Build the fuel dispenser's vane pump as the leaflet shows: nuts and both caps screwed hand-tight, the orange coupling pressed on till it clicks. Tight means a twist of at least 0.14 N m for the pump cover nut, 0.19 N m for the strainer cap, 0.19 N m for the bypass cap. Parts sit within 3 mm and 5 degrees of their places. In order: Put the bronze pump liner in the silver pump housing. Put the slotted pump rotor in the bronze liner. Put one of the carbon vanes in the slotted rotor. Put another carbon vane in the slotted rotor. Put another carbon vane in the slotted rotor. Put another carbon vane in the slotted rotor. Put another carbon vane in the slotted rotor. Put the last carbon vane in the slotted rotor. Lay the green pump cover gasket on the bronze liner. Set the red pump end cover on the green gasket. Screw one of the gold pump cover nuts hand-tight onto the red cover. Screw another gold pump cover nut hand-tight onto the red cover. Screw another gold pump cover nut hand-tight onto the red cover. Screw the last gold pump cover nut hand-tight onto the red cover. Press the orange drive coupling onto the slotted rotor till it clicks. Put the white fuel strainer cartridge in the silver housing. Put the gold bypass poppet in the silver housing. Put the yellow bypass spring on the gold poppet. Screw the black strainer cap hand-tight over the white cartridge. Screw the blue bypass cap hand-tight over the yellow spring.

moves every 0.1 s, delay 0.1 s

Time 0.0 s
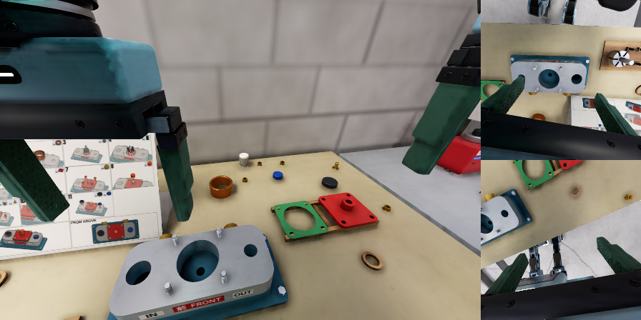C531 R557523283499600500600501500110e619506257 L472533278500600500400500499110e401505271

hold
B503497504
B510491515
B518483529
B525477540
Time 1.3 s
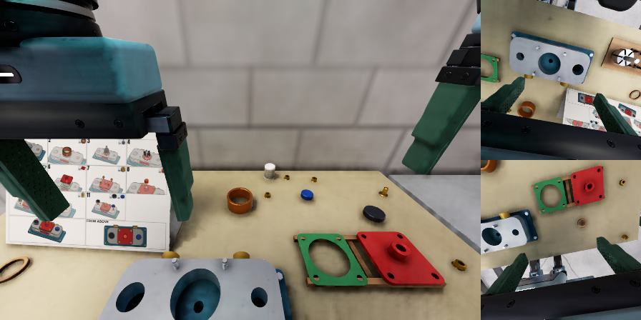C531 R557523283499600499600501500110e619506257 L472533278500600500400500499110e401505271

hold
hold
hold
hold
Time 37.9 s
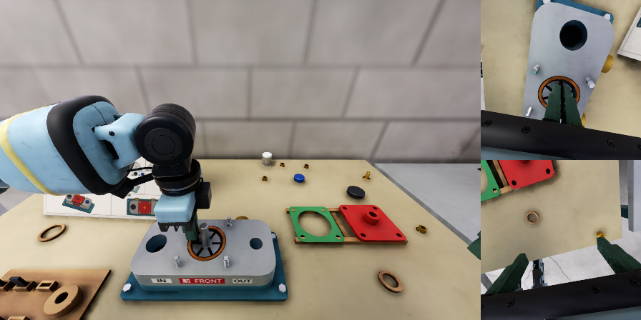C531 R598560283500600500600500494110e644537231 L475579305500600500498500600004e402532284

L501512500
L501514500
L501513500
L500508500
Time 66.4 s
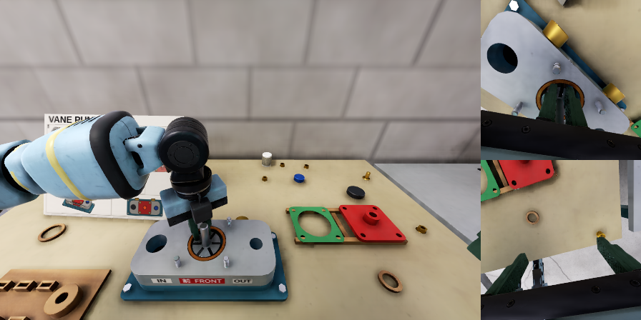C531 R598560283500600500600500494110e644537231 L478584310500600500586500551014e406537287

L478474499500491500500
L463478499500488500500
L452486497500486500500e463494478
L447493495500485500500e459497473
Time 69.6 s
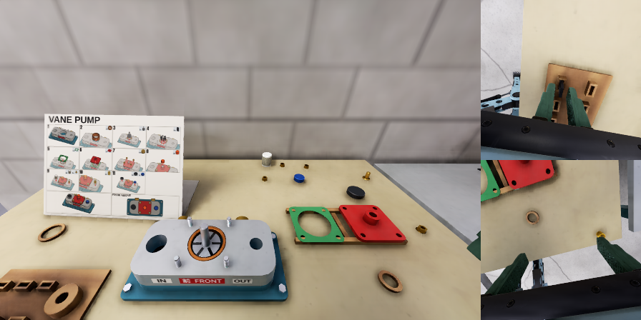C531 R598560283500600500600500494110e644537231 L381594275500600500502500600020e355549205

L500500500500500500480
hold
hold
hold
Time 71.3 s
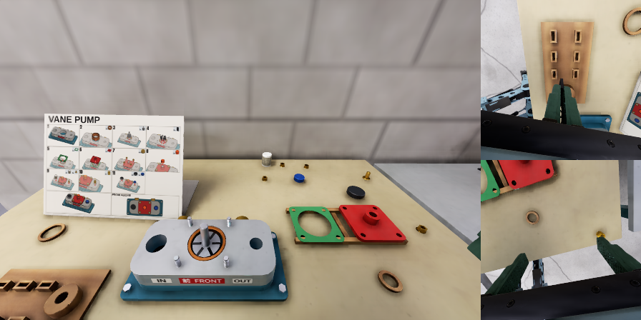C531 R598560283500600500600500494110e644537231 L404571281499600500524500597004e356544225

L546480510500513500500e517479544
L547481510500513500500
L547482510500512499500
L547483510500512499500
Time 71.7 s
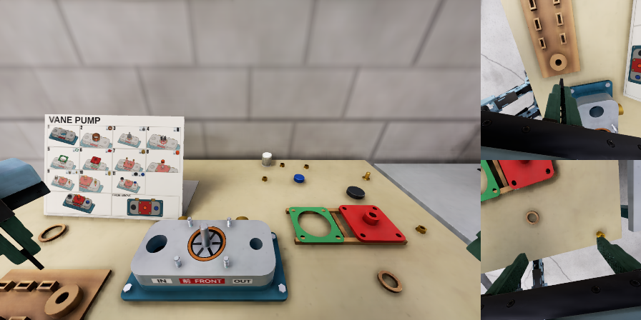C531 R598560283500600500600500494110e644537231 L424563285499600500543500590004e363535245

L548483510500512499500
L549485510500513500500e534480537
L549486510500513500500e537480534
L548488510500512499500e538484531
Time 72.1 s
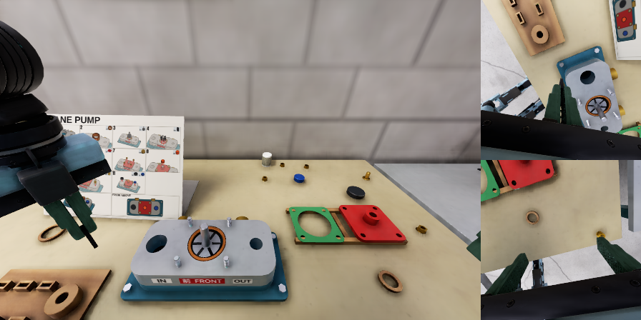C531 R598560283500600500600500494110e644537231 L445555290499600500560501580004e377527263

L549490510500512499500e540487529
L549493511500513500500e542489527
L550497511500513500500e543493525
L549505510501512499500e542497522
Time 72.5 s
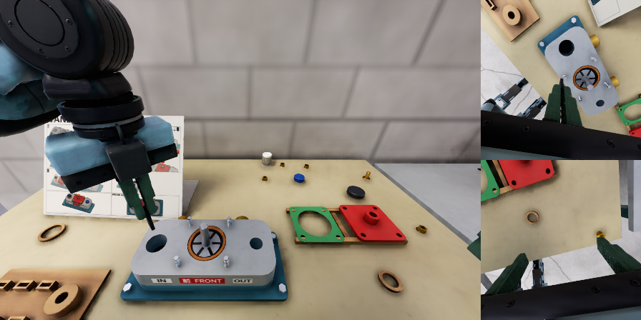C531 R598560283500600500600500494110e644537231 L467551295499600499574501567004e395520276

L545515510501512499500e537504519
L532529507500511499500e525513515
L518540504500509499500e511520511
L507538502
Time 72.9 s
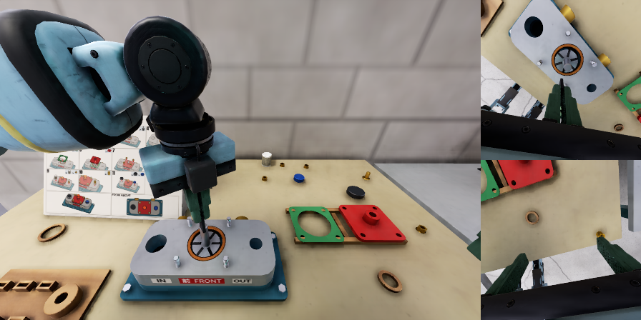C531 R598560283500600500600500494110e644537231 L484560299500600499584500554004e411522285

L501529500500502500500
L499516500
L500504500
hold
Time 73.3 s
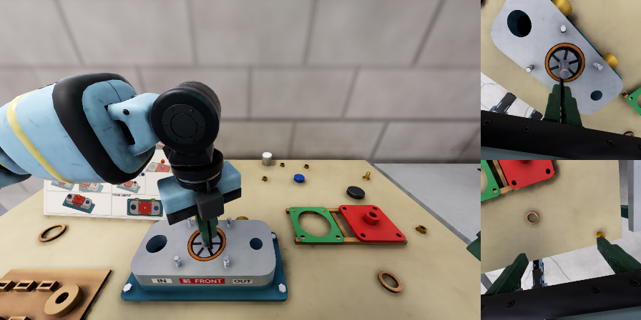C531 R598560283500600500600500494110e644537231 L485571299500600499586500551004e411529287

hold
L498510502501499500500
L497520504501498500500
L497520503501498500500
L499514501
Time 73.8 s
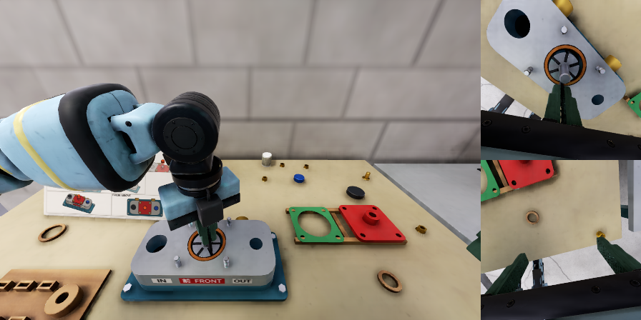C531 R598560283500600500600500494110e644537231 L484575300500600500585500552004e410532287

L500507500
hold
hold
L500507500
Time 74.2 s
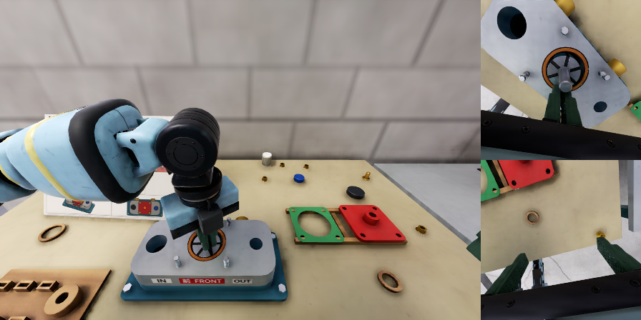C531 R598560283500600500600500494110e644537231 L484579300500600501585499553004e410534287

L499513501499501500500e498504500
L499515501
L499512500500501500500
L500508499
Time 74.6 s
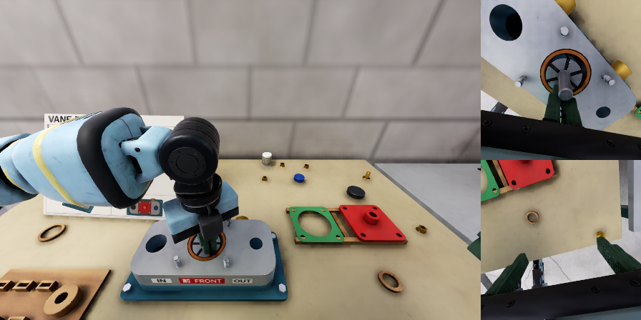C531 R598560283500600500600500494110e644537231 L484583301500600500585500552004e409535288

L500503500500501500510
hold
hold
hold
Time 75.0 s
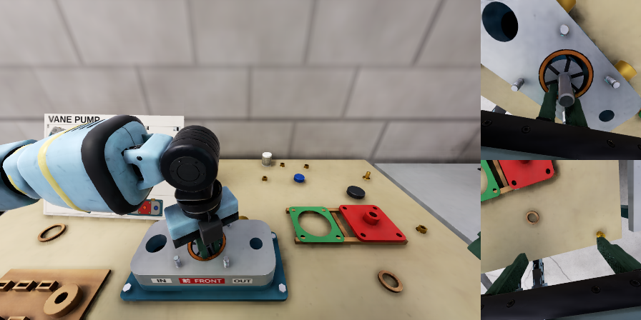C531 R598560283500600500600500494110e644537231 L484585300500600501586499551014e409536288

hold
hold
R490504510500500500460 L500494500
R479508520500499500460 L500487500
R471514528500499500460 L499478501
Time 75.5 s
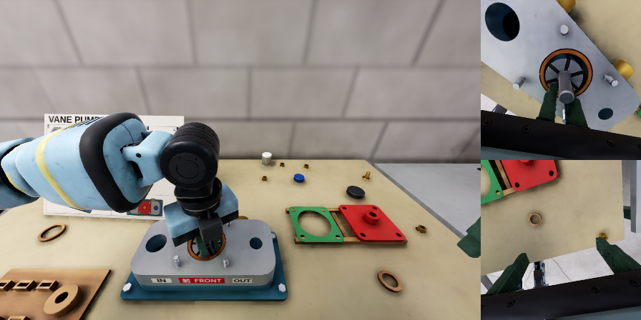C531 R595561286500600500600500495100e644537233 L484583300500600501586499551014e409536288

R466519533500499500463 L498471500
R465523534e481490538 L496467499
R464524534501499500500 L494465499
R465524534501498500500 L491466500
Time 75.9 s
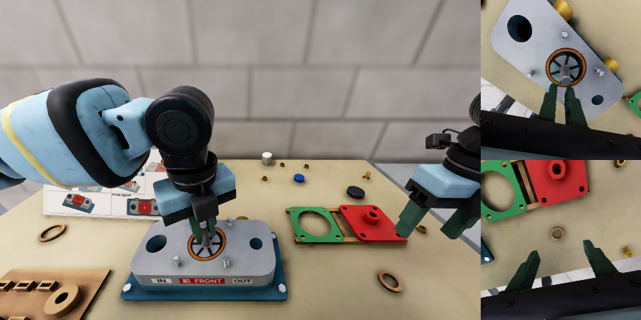C531 R580570300501600499600499496070e637533249 L483571300501600501586499551014e409530286

R465525534 L489467500e495481492
R465525535501499501500 L486468500500500501500e491478489
R465525534501498501500 L482469500e489476486
R466527533 L479471500e487481486
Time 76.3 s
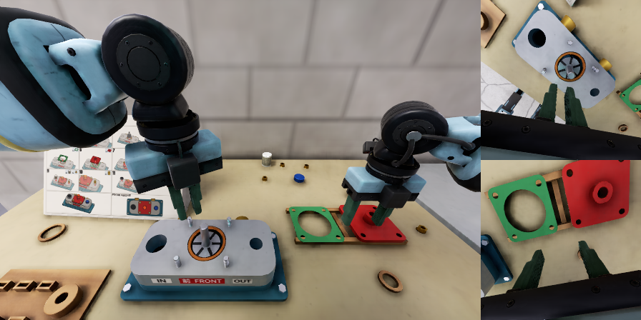C531 R565580315500600499600500498056e625532265 L477556300500600501586500551014e406522283

R467527532501499500500 L476474500e484488487
R474523526501499500500 L473478500e482493487
R482519518501499500500 L470480500
R491511509 L468483500
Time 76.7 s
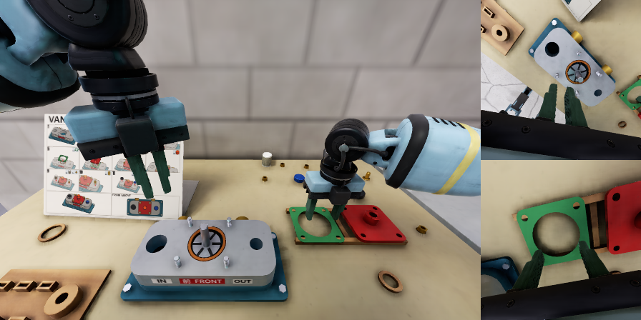C531 R552591327500600499600500500056e612535278 L466545300500600501586500551014e400516277

L467487500
L466491500
L465494500e477504484
L464497501e477505483
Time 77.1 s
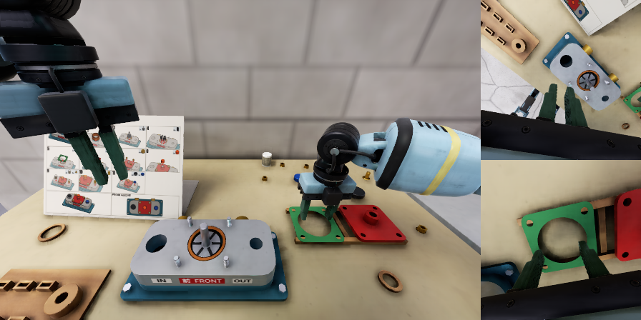C531 R551593329500600500600500500056e610537280 L451539300500600501586499551014e390517271

L464499501e478508484
L464501501e479508483
L465504500e479505480
L465506500e479506479
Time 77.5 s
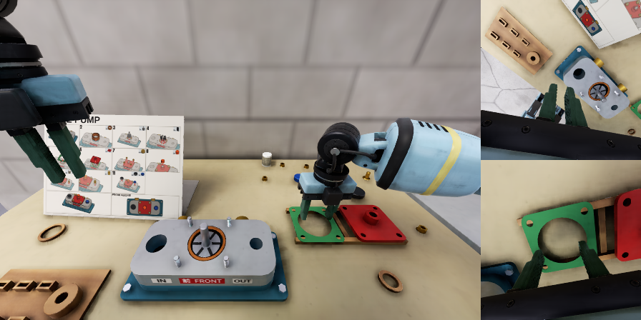C531 R551593329500600500600500500056e610537280 L435540300500600500586500551014e380520263

L465508500e481508480
L466511500e482511481
L467513501e483513482
L468515501e484513482
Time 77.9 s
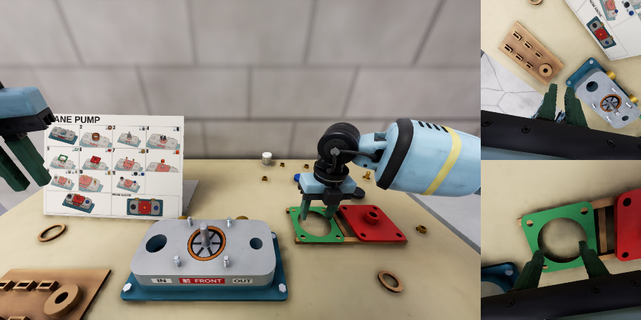C531 R551593329500600500600500500056e610537280 L420544300500600500586500551014e372524254

L469519500
L472522500
L476525501
L483525501
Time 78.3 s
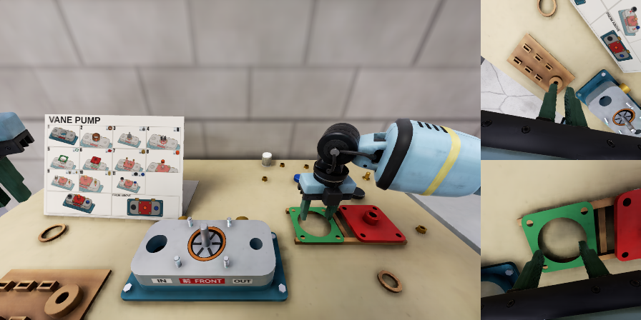C531 R551593329500600500600500500056e610537280 L407553300500600500586500551014e365530247

L490522500
L495513500
hold
hold
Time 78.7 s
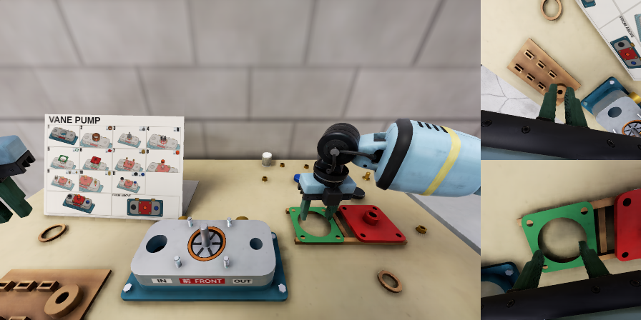C531 R551593329500600500600500500056e610537280 L403561300500600500586500551014e362535243

hold
hold
R501508502
R502516503
R502519502
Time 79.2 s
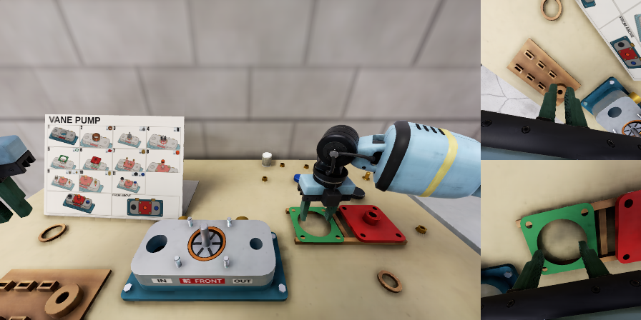C531 R551596329500600500600500500056e610538280 L403561300500600500586500551014e362535243

R502516501
R501509500
R500503499500501500520
R500499500
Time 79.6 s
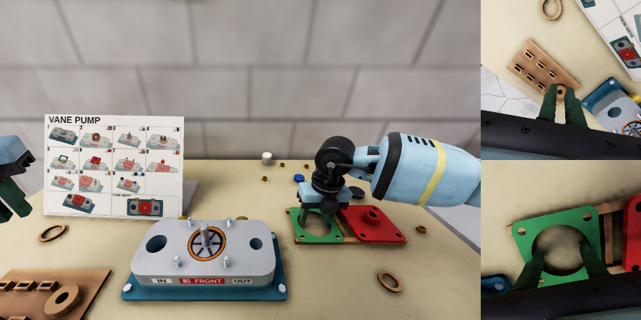C531 R551601330500600500600500500057e610541280 L403561300500600500586500551014e362535243

hold
hold
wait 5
R500498500
R500489500
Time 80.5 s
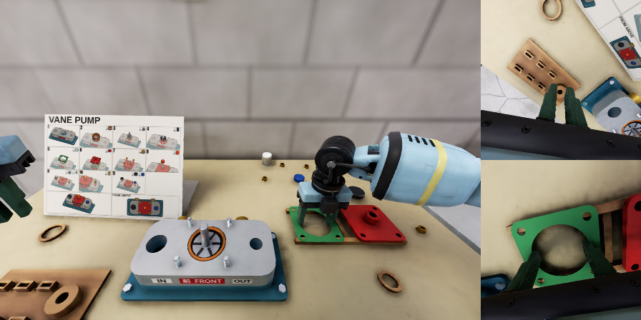C531 R552601330500600500600500499068e610541280 L403561300500600500586500551014e362535243

R498479499
R488471496e494484501
R477468492e487482505
R468469489e482482508 Le500498498
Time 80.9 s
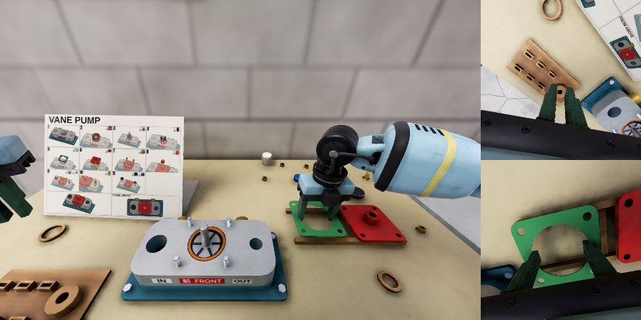C531 R549593329500600500600500499068e609537280 L403561300500600500586500551014e362535243

R462474487500499500500e478484509
R458475486
R458480485
R457481485
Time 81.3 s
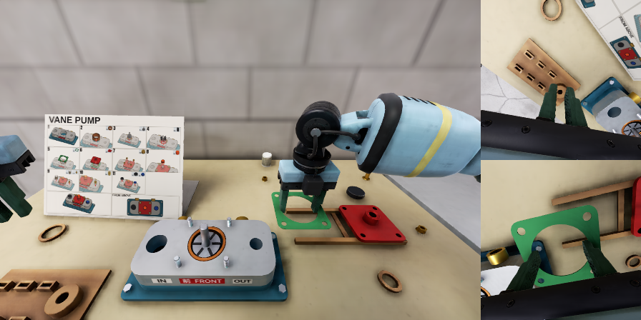C531 R534580323500600500600500500068e600529284 L403561300500600500586500551014e362534242

R457481486
R457482485e467485506
R457484485
R455485485
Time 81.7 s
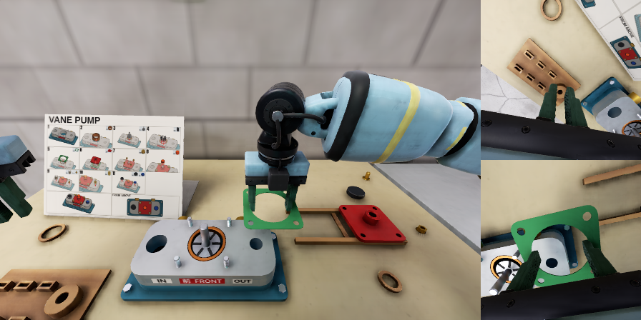C531 R515572317500600500600500500068e585523288 L403561300500600500586500551014e362534242

R455487485
R455489484
R455494484501499500500
R462508487e465499500
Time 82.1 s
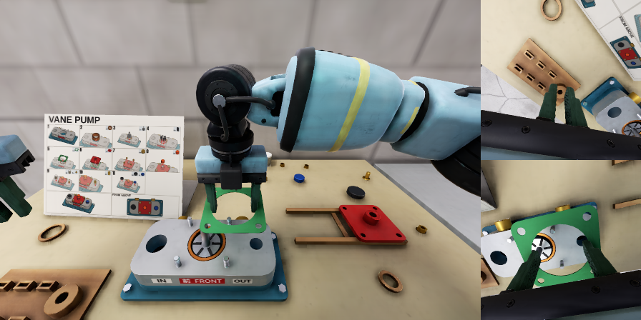C531 R495566310500600500600500500068e568519289 L403560300500600500586500551014e362534242

R471521490e475505501
R485526495
R495524499
R500514500
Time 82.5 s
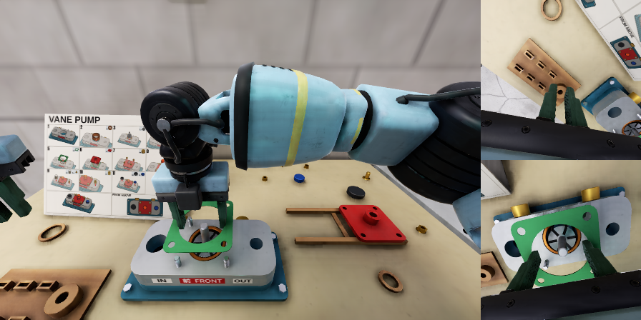C531 R482572305501600500600499501068e557521289 L403560300500600500586500551014e362534242

hold
R500500500
hold
hold
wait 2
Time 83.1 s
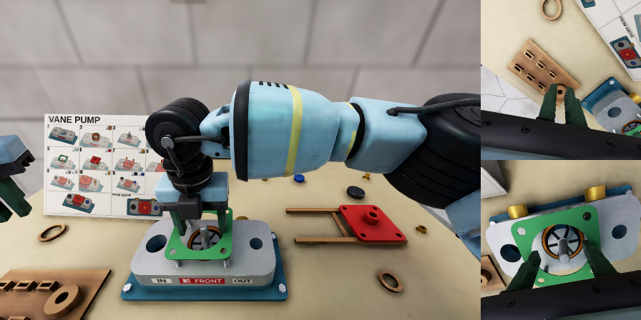C531 R482576305500600501600500501068e557523290 L403560300500600500586500551014e362534242

R501500501
hold
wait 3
R501505497499501500500
R503510495498501501500
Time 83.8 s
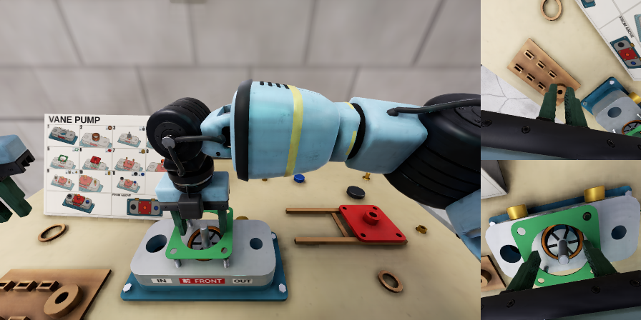C531 R482576305500600501600500501068e557523290 L403560300500600500586500551014e362534242

R502511497
R500509499
R499506500
hold
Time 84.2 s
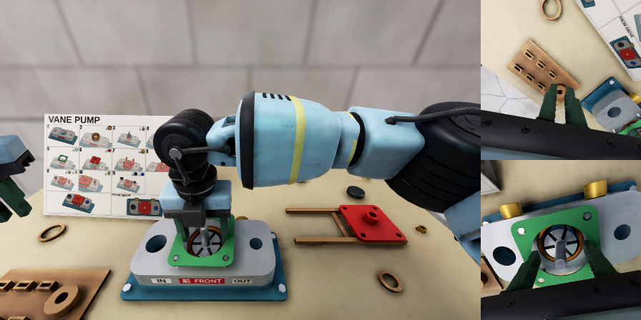C531 R483580304499600499600501500068e558525291 L403560300500600500586500551014e362534242

hold
hold
R500507499
R500513499
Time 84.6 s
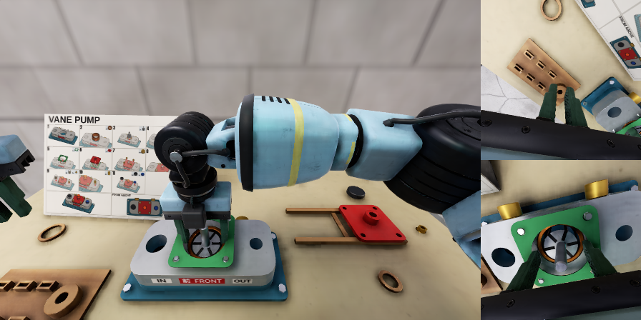C531 R483581304499600499600501500068e558526291 L403560300500600500586500551014e362534242

R500510500
hold
hold
R500500499500500500490
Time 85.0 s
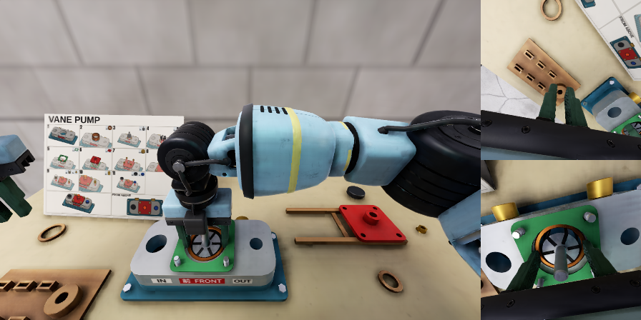C531 R483585304499600499600501500068e559528292 L403560300500600500586500551014e362534242

hold
hold
hold
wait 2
R500485501
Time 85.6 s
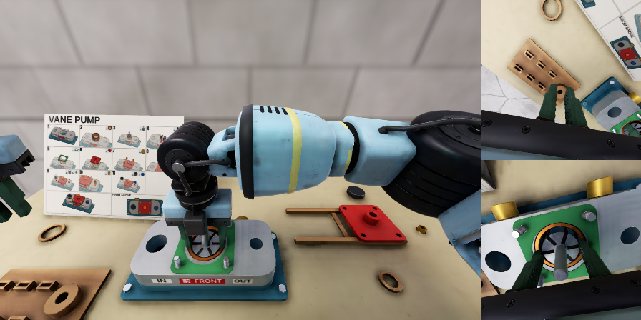C531 R483585304499600499600501500058e559528292 L403560300500600500586500551014e362534242

R501470501500501500494
R505458501500503500500e503477493
R511452503500505500500e509474491
R524457506500506500500
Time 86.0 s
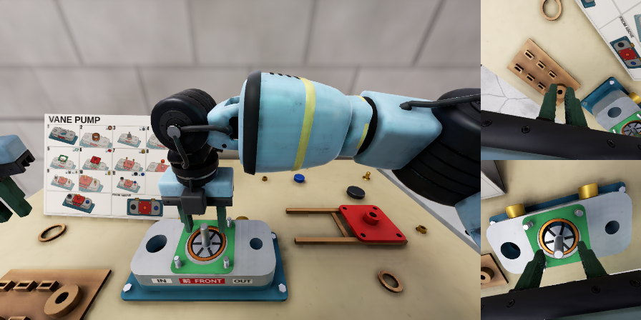C531 R484570304499600499600501497052e559522290 L403560300500600500586500551014e362534242

R537466509500506500500
R547478511500506500500
R551489512500507499500
R552498512500507499500e542501493
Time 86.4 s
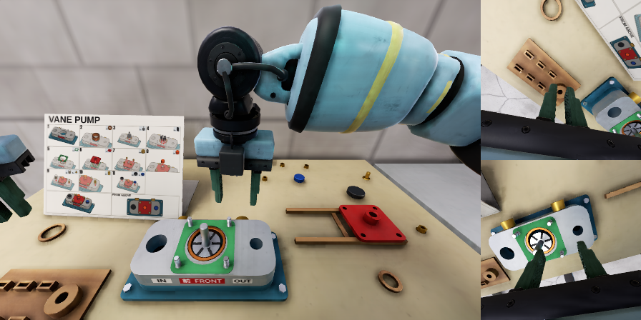C531 R501557309499600499599501488052e572515287 L403560300500600500586500551014e362534242

R553503512500506500500e544504491
R553507512500506500500e543508490
R552511512499507499500e540511489
R551513512499507499500e538511487
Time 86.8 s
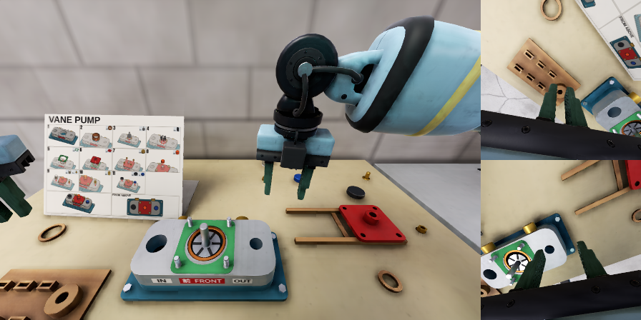C531 R525559314499600500597501478052e591517283 L403560300500600500586500551014e362534242

R551514512500506500500
R550516512500506500500
R550518511500506499500
R550519511500506499500
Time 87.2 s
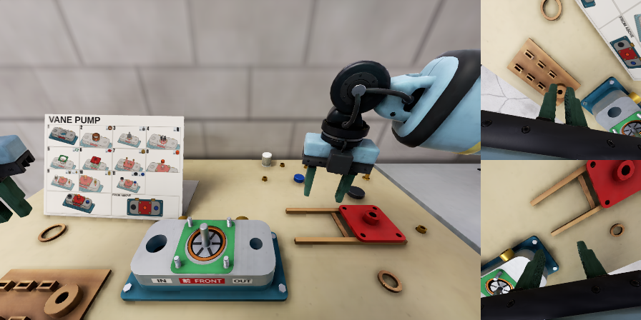C531 R547566319499600499595500468052e608523277 L403560300500600500586500551014e362534242

R550520512500507500500e527512482
R549521512500507500500
R548521511501506499500
R547523510500506499500
